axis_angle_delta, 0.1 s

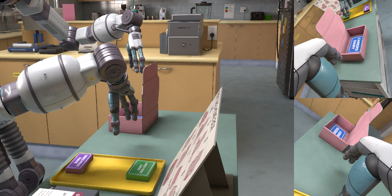R 594 -266 896, 5 2 -100, 16 99 2, 115, tips 21 -10 153, 30 125 155, 6 125 154. L 537 318 977, 0 -1 -100, -41 91 0, 119, tips 21 13 152, 30 -130 153, 5 -130 155. Base. Camera 820 -1329 1269, -13 96 -26, 99 13 -2

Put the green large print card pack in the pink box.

right position: 2.9 -4.8 -0.4; rotation: -0.17 -0.68 0.71 0.7; gripper: 11.4; thumb: 0.0 0.0 0.0; index: 0.0 0.0 0.0; middle: 0.0 0.0 0.0
left position: 0.0 0.0 0.0; thumb: 0.0 -0.1 0.1; index: 0.0 0.0 0.0; middle: 0.0 0.0 0.0
base: 0.0 0.0 0.0
